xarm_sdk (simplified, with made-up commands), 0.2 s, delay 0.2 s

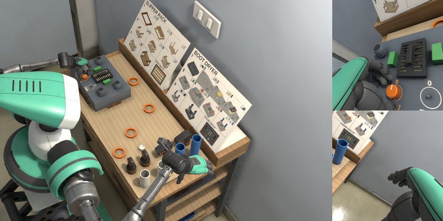R 431 -412 1105, 0 0 -100, 100 0 0, 96, tips 15 -12 123, 21 106 124, 4 106 125, -13 107 122, -28 104 102. L 391 471 867, 4 0 -100, -83 -55 -4, 38, tips 14 -19 124, 24 -73 125, 6 -72 125, -10 -42 57, -21 -40 53. Base. Camera -104 -943 2378, 38 51 -77, 84 -54 5
right.set_servo_cartesian([431.1, -411.6, 1104.7, -179.8, 0.1, 90.0])
right.set_gripper_position(850)
right.move_thumb(14.9, -12.0, 123.1)
right.move_index(21.1, 105.6, 124.2)
right.move_middle(4.0, 106.3, 125.3)
right.move_ring(-12.5, 106.7, 121.6)
right.move_little(-28.2, 104.4, 102.2)
left.set_servo_cartesian([390.6, 470.9, 866.7, -177.9, -1.5, -56.7])
left.set_gripper_position(340)
left.move_thumb(14.3, -18.9, 124.1)
left.move_index(24.3, -72.7, 125.5)
left.move_middle(5.9, -72.0, 125.0)
left.move_ring(-9.7, -41.9, 57.1)
left.move_little(-21.5, -39.9, 52.5)
base.move(0.0, 0.0, 0.0)

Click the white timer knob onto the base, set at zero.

right.set_servo_cartesian([431.2, -411.6, 1104.9, -179.8, 0.1, 90.0])
left.set_servo_cartesian([398.8, 444.9, 920.9, -178.2, -1.4, -55.2])
left.set_gripper_position(418)
left.move_thumb(15.0, -15.9, 124.1)
left.move_index(23.3, -77.7, 125.4)
left.move_middle(6.0, -77.2, 124.8)
left.move_ring(-9.7, -40.3, 65.5)
left.move_little(-20.8, -39.2, 57.1)
base.move(-0.1, 0.0, 0.0)
